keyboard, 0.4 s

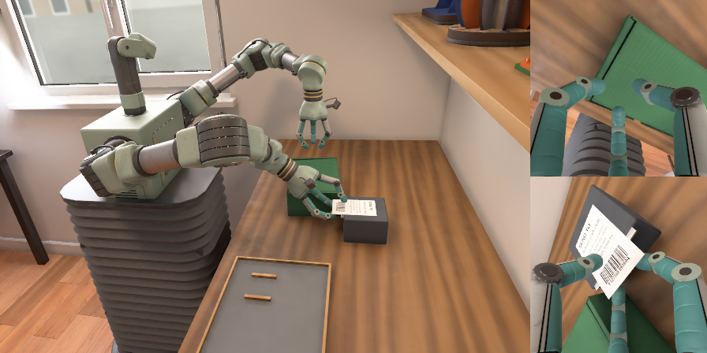R 151 543 860, 75 64 -14, -63 77 12, 42, tips 0 -29 147, 25 14 146, -25 14 146. L 127 474 1149, -1 100 0, 81 1 -59, 36, tips 0 26 147, 23 -13 147, -22 -13 147. Base. Camera 622, -3 46 89, 100 7 0

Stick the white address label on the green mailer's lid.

R> x15 thumb 0 5 0 index -3 -2 0 middle 3 -2 0
